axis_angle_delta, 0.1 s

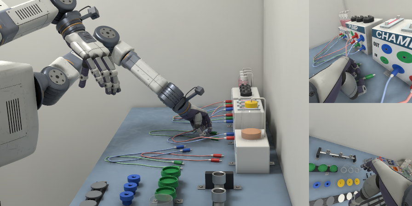R 445 77 345, 0 0 -100, 100 0 0, 96, tips 15 -12 123, 21 106 124, 4 106 125, -13 107 122, -28 104 102. L 337 718 16, 42 9 -90, 21 -98 0, 7, tips 17 -31 106, 18 -62 108, 7 -44 74, -10 -40 66, -21 -39 60. Base. Camera 1346 -791 614, -62 74 -25, 77 63 -5

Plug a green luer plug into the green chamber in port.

right position: 0.0 0.0 0.0
left position: 0.1 0.0 -0.3; gripper: 0.5; thumb: 0.0 0.0 -0.1; index: 0.0 0.2 -0.1; middle: 0.0 0.1 0.0; ring: 0.0 -0.1 0.0; little: 0.0 0.0 -0.1
base: 0.0 0.0 0.0
